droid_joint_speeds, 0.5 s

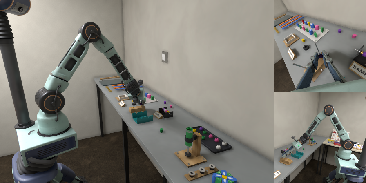R joints -2 32 -10 118 106 39 41, 618 91 66, 59 49 -64, 64 -77 1, 18. Torso joints 320. Base. Camera -106 -868 516, 56 77 -30, 80 -59 -3

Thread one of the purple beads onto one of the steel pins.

[0.00, 0.01, 0.00, 0.00, 0.01, 0.00, -0.01, 0.89, 0.000, 0.000, 0.000, 0.000]
